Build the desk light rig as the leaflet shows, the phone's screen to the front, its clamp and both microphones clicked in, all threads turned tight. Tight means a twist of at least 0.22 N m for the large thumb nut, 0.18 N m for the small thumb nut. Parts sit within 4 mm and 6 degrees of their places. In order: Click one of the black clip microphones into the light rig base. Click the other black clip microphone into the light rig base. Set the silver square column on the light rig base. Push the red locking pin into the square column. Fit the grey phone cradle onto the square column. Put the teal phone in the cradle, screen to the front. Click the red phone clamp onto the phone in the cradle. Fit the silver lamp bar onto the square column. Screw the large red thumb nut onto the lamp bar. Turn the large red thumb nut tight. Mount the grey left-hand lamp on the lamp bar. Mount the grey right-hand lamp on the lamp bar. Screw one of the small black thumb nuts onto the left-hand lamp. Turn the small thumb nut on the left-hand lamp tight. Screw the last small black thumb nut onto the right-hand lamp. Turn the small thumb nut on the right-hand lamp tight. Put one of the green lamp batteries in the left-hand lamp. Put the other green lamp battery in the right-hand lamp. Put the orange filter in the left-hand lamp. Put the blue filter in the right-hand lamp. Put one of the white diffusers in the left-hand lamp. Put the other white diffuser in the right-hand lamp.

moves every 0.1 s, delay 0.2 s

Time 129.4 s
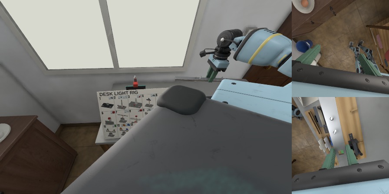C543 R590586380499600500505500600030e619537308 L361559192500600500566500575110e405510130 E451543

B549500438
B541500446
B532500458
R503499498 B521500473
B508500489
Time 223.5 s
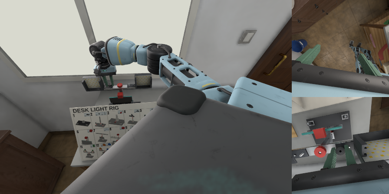C543 R441600383500600500400500495024e512544353 L361559192500600500566500575110e405510130 E451543

R500501500500553501500
R500501501500553501500
R500501501500553500500
R500501501500553500500
R500501500500553500500e499496499
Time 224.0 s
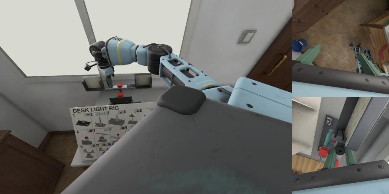C543 R441600383500600500443500582024e512544353 L361559192500600500566500575110e405510130 E451543

R500501500500553500500
R501501500500553500500
R501501500500553500500
R501501501500553500500
R501501501500553500500
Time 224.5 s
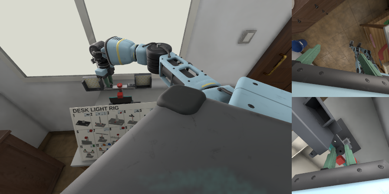C543 R441600384500600501540500592024e512543352 L360559192500600500566500575110e405510130 E451543

R501501500500553500500
R501501500500552500500
R501501500500552500500
R501501500500553500500
R501501500500553500500
